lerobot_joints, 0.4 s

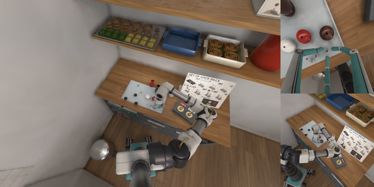R joints 64 57 -64 113 -103 97 46, 435 -213 36, 0 0 -100, -99 -10 0, 32, tips 0 -21 199, 20 11 200, -19 12 200. Torso joints 361. Base. Camera 70 -15 1009, 48 -4 -87, -10 -100 0
{"j1.pos": 63.7, "j2.pos": 57.0, "j3.pos": -64.2, "j4.pos": 113.3, "j5.pos": -103.4, "j6.pos": 97.4, "j7.pos": 46.2, "grip.pos": 18, "thumb_x.pos": 0.0, "thumb_y.pos": -21.1, "thumb_z.pos": 199.2, "index_x.pos": 20.0, "index_y.pos": 11.3, "index_z.pos": 199.5, "middle_x.pos": -19.2, "middle_y.pos": 11.6, "middle_z.pos": 199.6, "t1.pos": 361.4, "forward.pos": 0.0, "left.pos": 0.0, "turn_left.pos": 0.0}

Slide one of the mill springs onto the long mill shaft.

{"j1.pos": 62.6, "j2.pos": 56.9, "j3.pos": -64.6, "j4.pos": 113.1, "j5.pos": -104.6, "j6.pos": 96.2, "j7.pos": 46.0, "grip.pos": 7, "thumb_x.pos": 0.0, "thumb_y.pos": -14.6, "thumb_z.pos": 198.2, "index_x.pos": 11.6, "index_y.pos": 7.1, "index_z.pos": 197.5, "middle_x.pos": -11.4, "middle_y.pos": 7.0, "middle_z.pos": 197.6, "t1.pos": 361.5, "forward.pos": -0.1, "left.pos": 0.0, "turn_left.pos": 0.0}
